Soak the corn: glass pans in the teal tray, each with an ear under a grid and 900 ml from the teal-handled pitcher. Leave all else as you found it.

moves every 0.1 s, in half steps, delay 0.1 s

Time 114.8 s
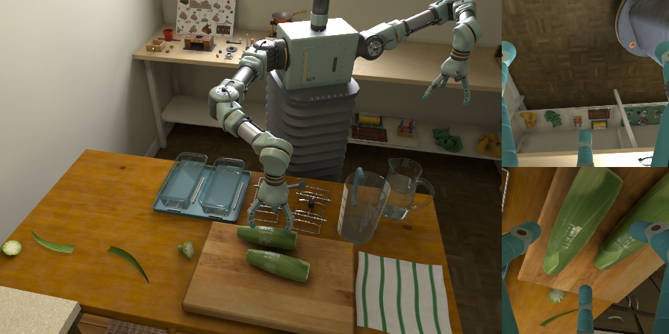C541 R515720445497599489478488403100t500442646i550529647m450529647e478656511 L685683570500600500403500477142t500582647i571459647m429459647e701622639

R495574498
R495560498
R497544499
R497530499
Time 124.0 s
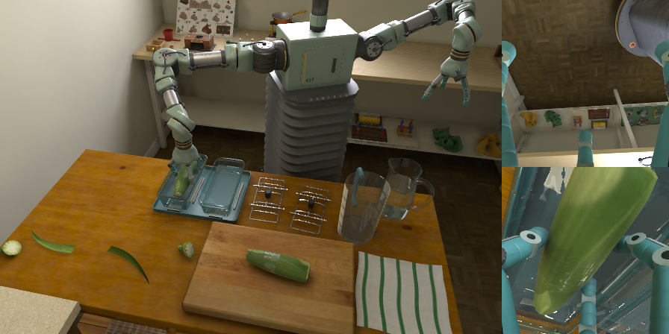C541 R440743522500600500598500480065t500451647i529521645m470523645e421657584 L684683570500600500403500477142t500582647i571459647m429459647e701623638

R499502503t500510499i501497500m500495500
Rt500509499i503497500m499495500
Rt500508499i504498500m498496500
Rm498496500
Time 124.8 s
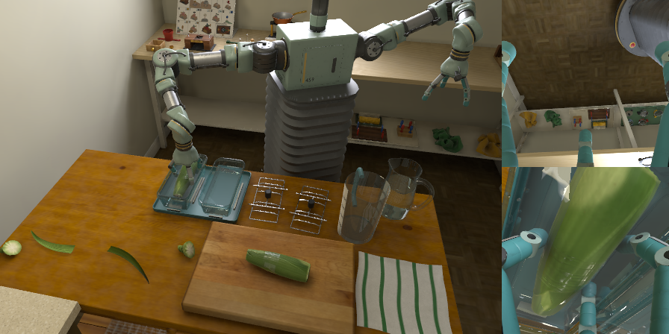C541 R440745522500600500598500479070t500451647i533523646m467524647e421657583 L684683570500600500403500477142t500582647i571459647m429459647e701623638

Rt500499500i508501500m491501500
Ri506500500m493501500
Rt500501500i504500500m495501500
Ri501500500
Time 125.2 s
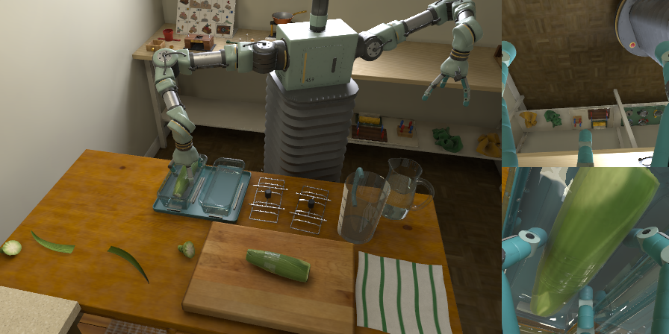C541 R440745522500600500598500479082t500450647i542525647m458524647e421657583 L684683570500600500403500477142t500582647i571459647m429459647e701622638

R501496502
R501486502i499500500
R501474502e501502511
R501464502e497502517
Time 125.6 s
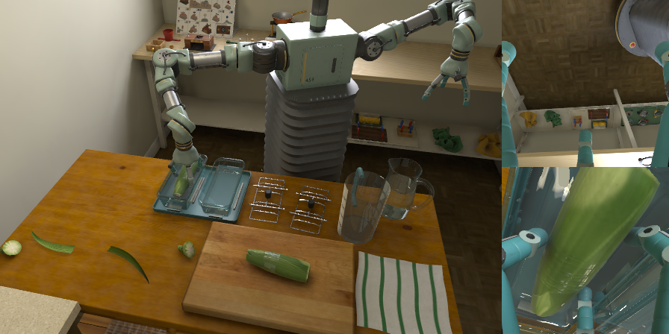C541 R440744522500600500598500479084t500451646i543525647m456525647e421657584 L684683570500600500403500477142t500582647i571459647m429459647e701622638

R499462503m501500500e498504514
R499460503m502500500
R499462503
R501460502
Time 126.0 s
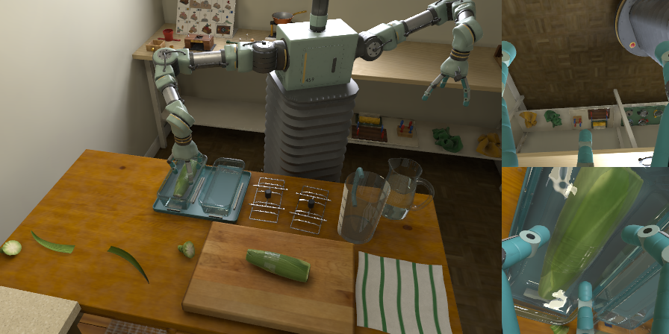C541 R440738522500600500598500480083t500451646i543525647m456525647e421658586 L684683570500600500403500477142t500582647i571459647m429459647e701623638

R501462502
R501464502
R501468502
R501478502
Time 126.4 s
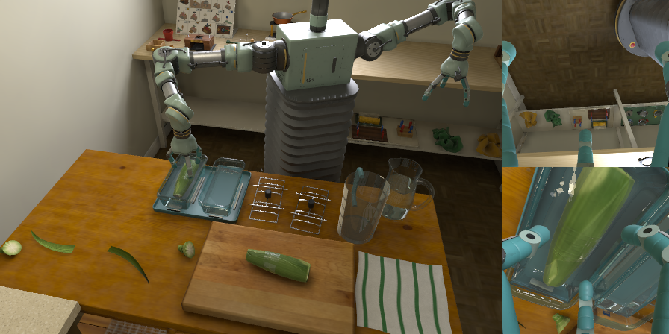C541 R440731522500600500598500480083t500451646i543525647m457525647e421657588 L684683570500600500403500477142t500582647i571459647m429459647e701623638

R499488503
hold
hold
hold
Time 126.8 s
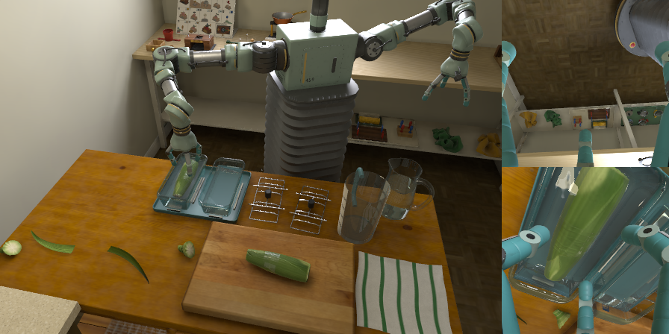C541 R440728522500600500598500480083t500451646i543525647m457525647e421656588 L684683570500600500403500477142t500582647i571459647m429459647e701623638

hold
hold
hold
R523498498499496498500t500505500i496497500m504497500
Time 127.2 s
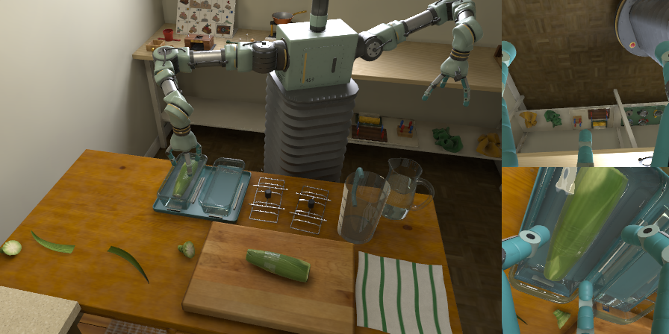C541 R440728522500600500598500480083t500451646i543525647m457525647e421656588 L684683570500600500403500477142t500582647i571459647m429459647e701623638

R549498492499492498500t500512500i490494500m510494500
R583498484500484500500t500512500i490494500m510494500
R605500478500480500500t500512500i489494500m511494500
R617502476500476500500t500501500i498499500m502499500
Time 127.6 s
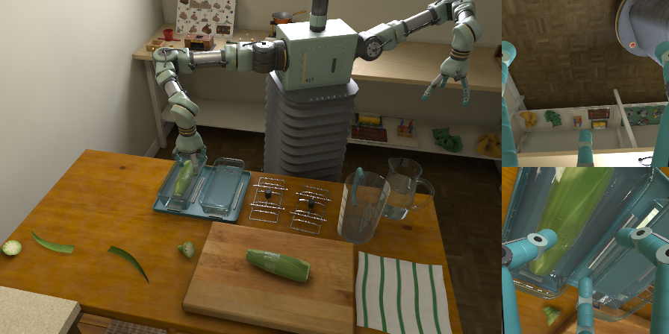C541 R448728520500600500599500484065t500461647i535520647m464521647e421656584 L684683570500600500403500477142t500582647i571459647m429459647e701623638

R622502476498476501500t500508498i489494497m511494497
R623500478500476500500t500503500i497498500m503498500
R623500478499476498500t500504500i496498500m504498500
R622500476499476498500t500506499i491495498m509495498e543506392
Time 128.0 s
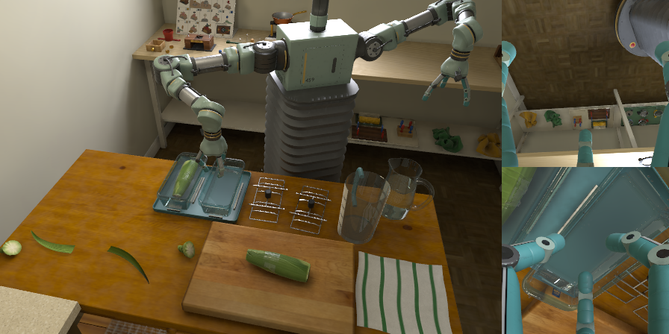C541 R470729516500600500600500499046t500469646i527515645m473516646e425657568 L684683570500600500403500477142t500582647i571459647m429459647e701622638

R623502478499476498500t500517494i479488490m521488490e552500388
R622500476499476498500t500503500i495497499m505497499e565500386
R620502477500476500500t500494502i508504503m492504503
R618504478500476500500m487507506
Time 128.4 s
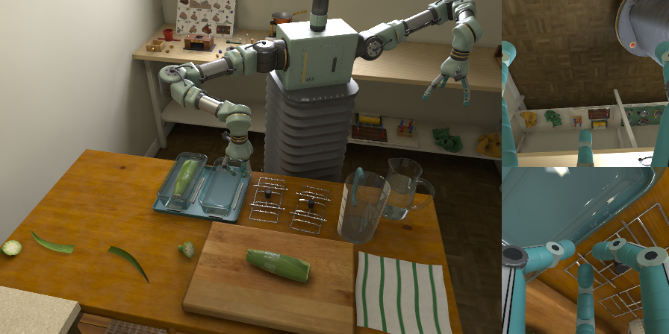C541 R493730511500600500599500515018t500480643i513508641m486508641e434658548 L684683570500600500403500477142t500582647i571459647m429459647e701622638

R610510480499478498500
R584522486499482498500
R552530493499486498500
R523524498
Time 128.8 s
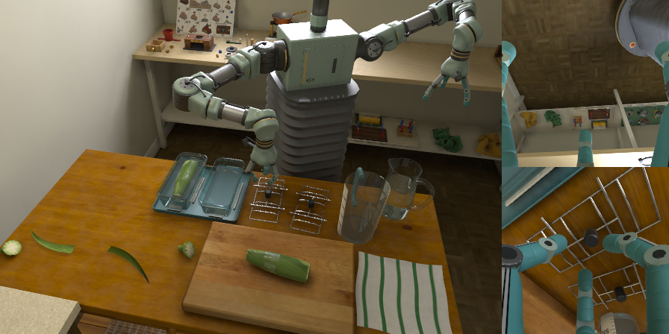C541 R513732507500600500596500529044t500470646i526515646m474515647e448660531 L685683570500600500403500477142t500582647i571459647m429459647e701623638

R505510502499496498500
R498500501
hold
hold
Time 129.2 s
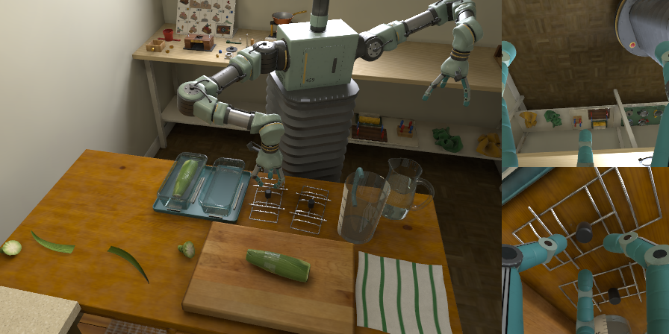C541 R516735506501600500595499532044t500470646i526515646m474515647e450662529 L684683570500600500403500477142t500582647i571459647m429459647e701623639

hold
hold
R496498502
hold
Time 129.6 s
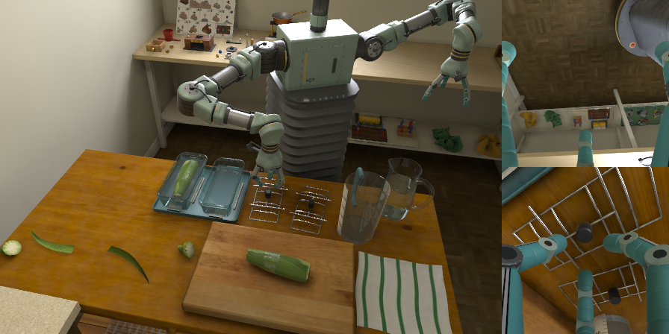C541 R516735506501600500595499532044t500470646i526515646m474515647e450662529 L684683570500600500403500477142t500582647i571459647m429459647e701623638

R496500502
hold
hold
hold
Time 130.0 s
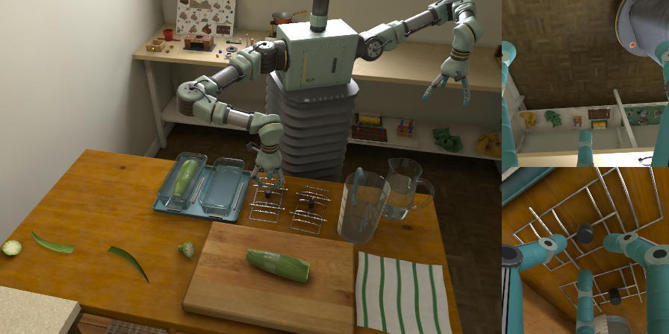C541 R516736506501600500595499532044t500470646i526515646m474515647e450662529 L684683570500600500403500477142t500582647i571459647m429459647e701623638

R500518500501500502500
R500540500
R500558500
R498560501
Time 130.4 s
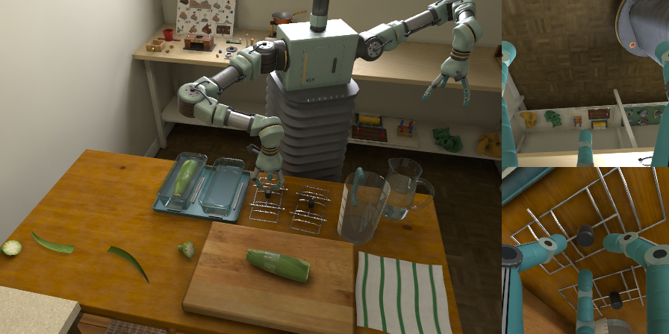C541 R516739506500600500595500532044t500470646i526515646m474515647e451664528 L684683570500600500403500477142t500582647i571459647m429459647e701623638

R499552503
R499538503
R499520503
hold
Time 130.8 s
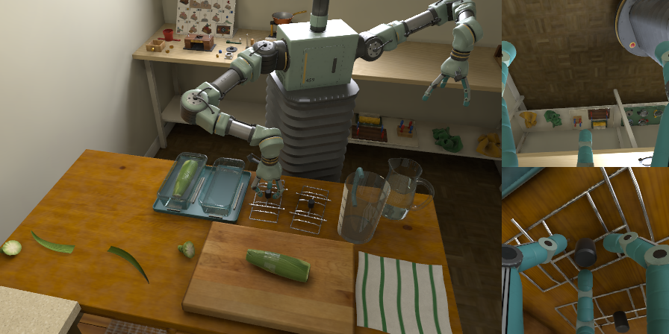C541 R516749506500600500595500532044t500470646i526515646m474515647e452670528 L684683570500600500403500477142t500582647i571459647m429459647e701623638

hold
hold
Rt500508500i493496500m508496500
Rt500511500i490495500m511494500
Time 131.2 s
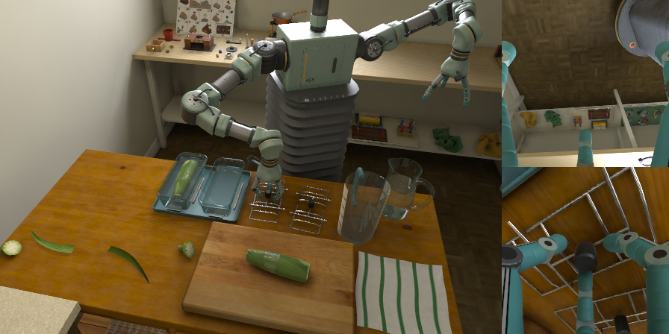C541 R516750506500600500595500532044t500470646i526515646m474515647e452670528 L684683570500600500403500477142t500582647i571459647m429459647e701623638

Rt500511500i490494500
Rt500503499i495497498m506497498
Rt500512495i484491492m516491491
Rt500502499i497498498m504498498
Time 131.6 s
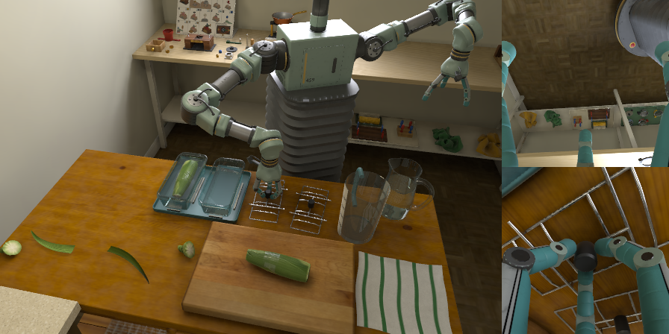C541 R516750506500600500595500532023t500480646i517510646m484510647e452670528 L684683570500600500403500477142t500582647i571459647m429459647e701623638

Rt500510497i488494495m512493495
Rt500518492i478488487m521487487
Rt500522488i473485482m527484481
Rt500520489i475486484m525486483
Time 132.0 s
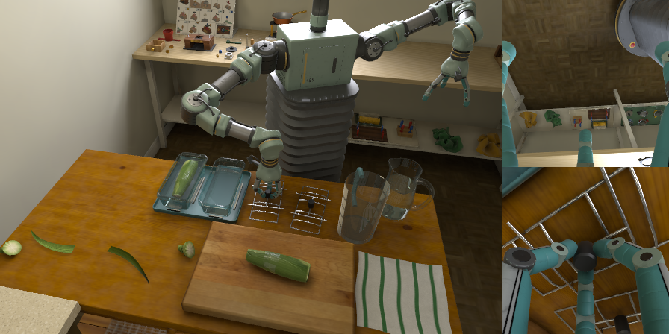C541 R516750506500600500595500532018t500482646i515509645m486508646e452670528 L684683570500600500403500477142t500582647i571459647m429459647e701623638

Rt500518490i478487486m522487485
Rt500516492i480488488m520488487
Rt500515492i481488488m519488488
Rt500514493i482489489m518489489
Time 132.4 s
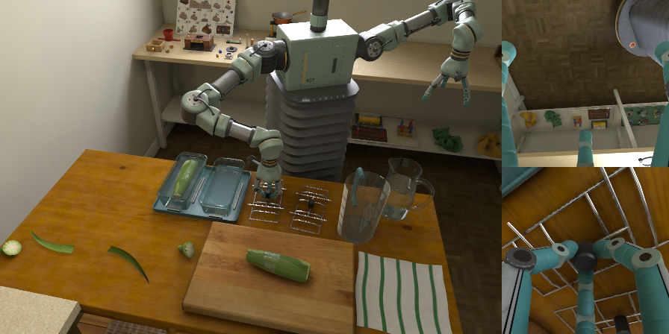C541 R516750506500600500595500532017t500483646i515509645m486508645e452670528 L684683570500600500403500477142t500582647i571459647m429459647e701623638

hold
hold
Rt500514493m517490489
Ri483489490
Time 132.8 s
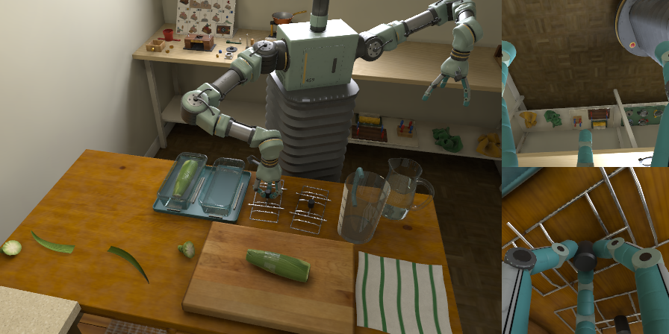C541 R516750506500600500595500532018t500482646i515509645m486508646e452670528 L684683570500600500403500477142t500582647i571459647m429459647e701623638

hold
hold
R498488501
R498470501
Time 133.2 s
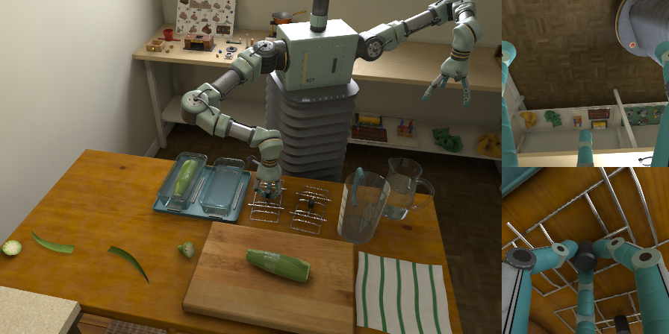C541 R516750506500600500595500532018t500482646i515508645m486508646e452670528 L684683570500600500403500477142t500582647i571459647m429459647e701623638

R496442502
R493416504
R485396505
R470384506
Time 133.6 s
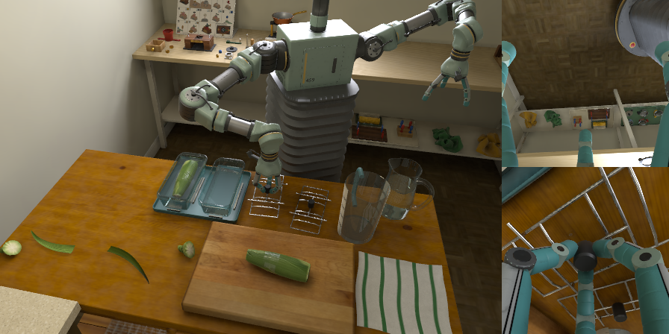C541 R515742506500600500595500532018t500482646i515508645m487508645e451666528 L684683570500600500403500477142t500582647i571459647m429459647e701623638

R449388509
R429398514
R409418518m516490490
R394438520
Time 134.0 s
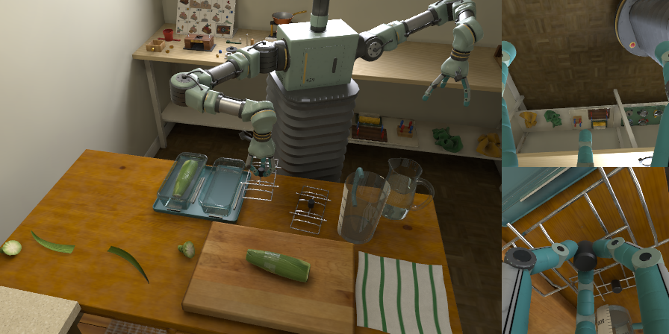C541 R507722507500600500595500532018t500482646i515508645m487508645e443655536 L685683570500600500403500477142t500582647i571459647m429459647e701623638

R383458521
R377476522
R375486521
R375494521
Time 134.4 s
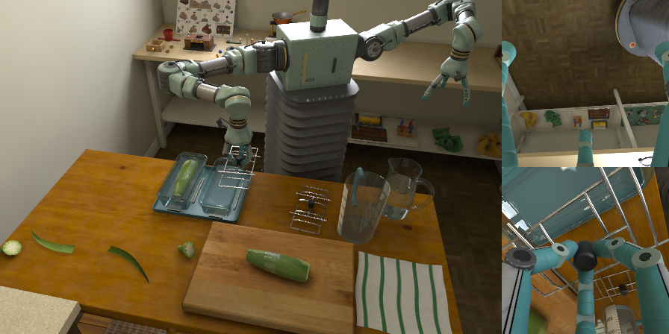C541 R487713511501600500595499532018t500482646i515508645m487508645e431654554 L684683570500600500403500477142t500582647i571459647m429459647e701623638

R375496521
R375498523
R375498523
R375502523499502503500
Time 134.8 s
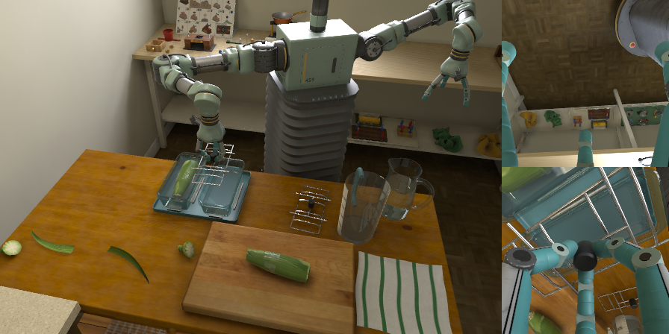C541 R464712514501600500595499532018t500482646i515508645m487508645e424656572 L684683570500600500403500477142t500582647i571459647m429459647e701623638

R383516521e490516563 Le500498496
R398540519
R423556515
R453560509
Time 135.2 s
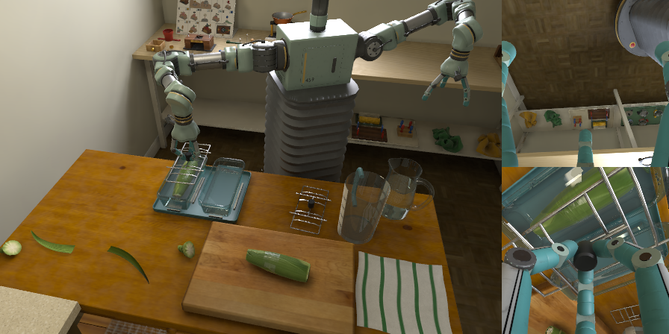C541 R442716518500600500595500531018t500482646i515508645m487508645e421659585 L684683570500600500403500477142t500582647i571459647m429459647e701622638

R480544505
R495522503
hold
hold
